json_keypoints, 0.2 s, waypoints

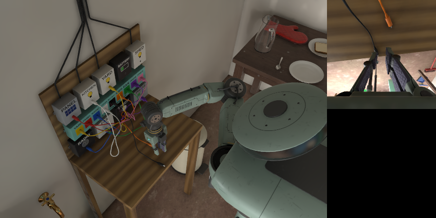R 544 -13 89, -10 -4 -99, -12 -99 5, 22. Base. Camera 81 568 1250, 39 -51 -77, -80 -60 0
{"arm": {"points": [556.8, -9.0, 207.9, 546.9, 7.2, 87.6, 541.9, -34.0, 89.7]}, "base": [0.0, 0.0, 0.000]}

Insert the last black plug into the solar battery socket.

{"arm": {"points": [547.3, 7.0, 181.1, 533.8, 26.3, 61.6, 539.0, -15.0, 61.6]}, "base": [0.1, 0.0, 0.000]}
